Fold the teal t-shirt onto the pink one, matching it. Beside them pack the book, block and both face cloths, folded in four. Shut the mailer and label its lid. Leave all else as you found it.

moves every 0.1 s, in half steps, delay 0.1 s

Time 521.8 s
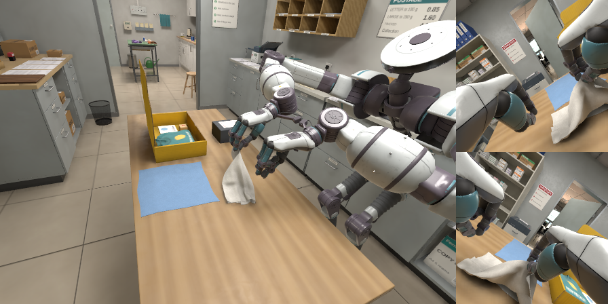C531 R519599424462591482419458460000t524557650i529573655m506564652e564543560 L536599388461591485585542531000t517450652i527435655m509446585e663582325

hold
hold
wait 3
Lt503499500
Lt503508502i500487504m500501512
Lt499533504i500464504m498492538
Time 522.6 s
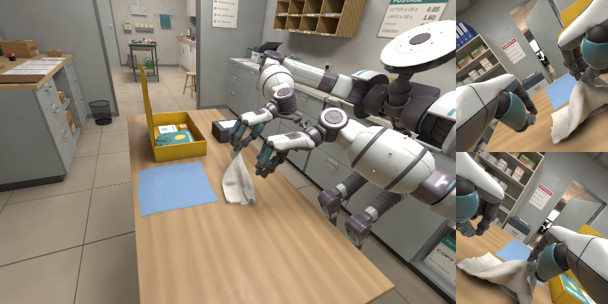C531 R519599424462591482419458460000t524557650i529573655m506564652e564543560 L536599388461591485585542531000t518450652i527435655m509446585e663582325

Lt501548503i503444499m497461561
Lt502548499m496434552
Lt503532496i503475496m498443526
Lt501519496i501485496m502470505
Lm501482499
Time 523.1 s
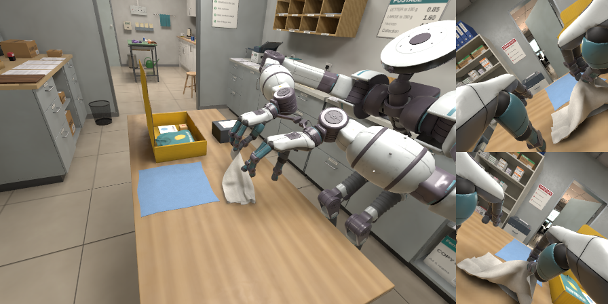C531 R519599424462591482419458460000t524557650i529573655m506564652e564543560 L536599388461591485585542531103t521506654i530379656m505387655e663582325

Lt500504499i500492497
Li500497499
Lt501499500i500501500m500501500
L500504502t501497501i500501500m500501500
L498508504t500489503i499508502m500506501
